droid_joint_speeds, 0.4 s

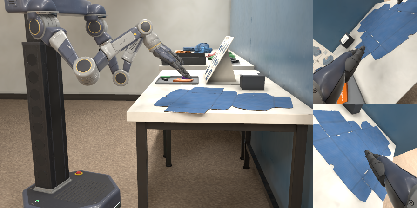R joints 11 57 -45 82 33 -92 18, 567 -36 880, -10 -4 -99, 92 38 -11, 28, tips 55 104 74, 26 141 101, 4 153 102, -17 145 97, -39 121 88. L joints 20 28 5 122 13 -115 -15, 431 297 897, 0 0 -100, -100 0 0, 28, tips 56 -104 74, 26 -141 100, 5 -153 102, -18 -144 97, -40 -123 85. Torso joints 489. Base. Camera 1085 -1424 1090, -37 91 -21, 93 37 -1

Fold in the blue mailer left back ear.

[0.19, 0.19, -0.32, -0.20, 0.31, 0.12, 0.05, 0.71, 0.000, 0.000, 0.000, 0.000, 0.000, 0.000, 0.000, 0.000, 0.000, 0.000, 0.000, 0.000, 0.000, 0.000, 0.000, 0.00, 0.00, 0.00, 0.00, 0.00, 0.00, 0.00, 0.70, 0.000, 0.000, 0.000, 0.000, 0.000, 0.000, 0.000, 0.000, 0.000, 0.000, 0.000, 0.000, 0.000, 0.000, 0.000, -0.001, 0.000, 0.000, 0.000]
